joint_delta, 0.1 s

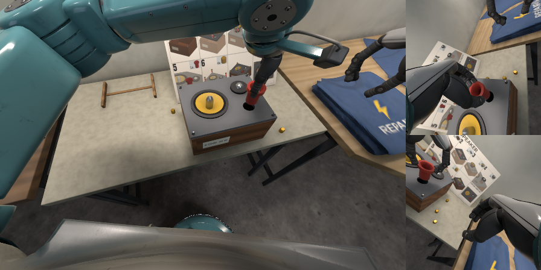R joints 123 81 -83 122 91 -74 24, 484 -321 211, 0 0 -100, 94 34 0, 35, tips 15 22 124, 21 71 125, 4 72 126. L joints 110 2 -77 99 62 -90 69, 490 -106 185, -1 0 -100, -91 42 1, 38, tips 15 -19 124, 21 -72 125, 4 -73 125. Torso joints 169. Base. Camera 199 5 425, 51 4 -86, 8 -100 0

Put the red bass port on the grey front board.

R500501500500500500500501t500500500i500500500m500500500 L489505493511488506507485t501480496i499513497m500507498
